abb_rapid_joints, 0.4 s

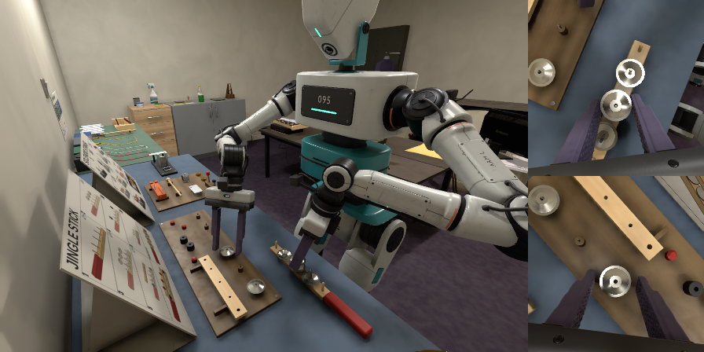R joints 58 20 -71 97 -128 84 28, 488 -2 812, 24 20 -95, 65 -76 0, 58. L joints 42 56 -58 131 -118 80 7, 361 155 826, 16 -27 -95, -86 -51 0, 44. Torso joints 346. Base. Camera 716 539 1283, -50 -76 -40, -83 56 -1
T_ROB_R: MoveAbsJ [57.7,19.5,-70.8,96.8,-128.5,83.5,28.5], vmax, fine, tool0;
T_ROB_R: g_MoveTo 58.4;
T_ROB_L: MoveAbsJ [41.9,56.1,-58.4,131.3,-117.7,80.2,7.0], vmax, fine, tool0;
T_ROB_L: g_MoveTo 43.8;
Set_torso [346.1];
Set_base [0.0,0.0,0.0];

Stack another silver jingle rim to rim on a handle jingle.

T_ROB_R: MoveAbsJ [57.6,19.5,-70.9,96.7,-128.6,83.4,28.5], vmax, fine, tool0;
T_ROB_R: g_MoveTo 33.4;
T_ROB_L: MoveAbsJ [40.2,55.9,-59.4,130.1,-120.0,78.3,6.3], vmax, fine, tool0;
T_ROB_L: g_MoveTo 33.2;
